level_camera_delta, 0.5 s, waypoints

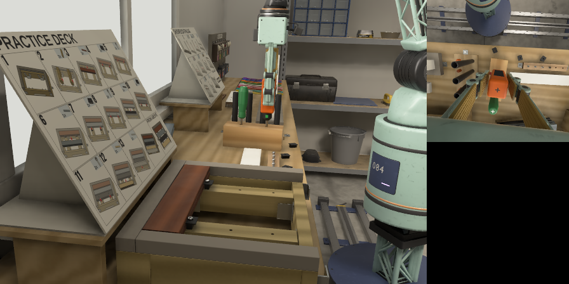R 185 216 1284, 1 100 1, -23 1 -97, 54. Base. Camera 388, 1 28 96, 100 -3 0

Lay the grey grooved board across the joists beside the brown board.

R494404498500496500500 B500500500
